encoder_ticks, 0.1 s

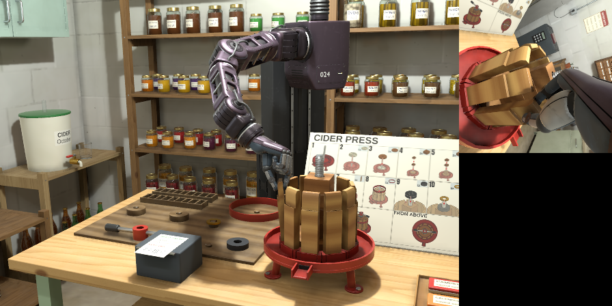R joints 83 66 -120 51 -7 44 56, 535 -471 210, 39 -11 -92, 53 84 12, 2, tips 14 28 105, 14 48 106, 6 38 53, -8 36 47, -18 35 43. Torso joints 810. Base. Camera 1451 -1061 526, -87 44 -22, 45 89 -2
2989,2794,681,2627,1967,2553,2691,2,14,28,105,14,48,106,6,38,53,-8,36,47,-18,35,43,810,0,0,2048

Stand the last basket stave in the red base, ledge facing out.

3018,2749,634,2603,1917,2547,2760,0,16,41,100,16,34,101,6,38,53,-9,35,47,-18,34,44,810,0,0,2048
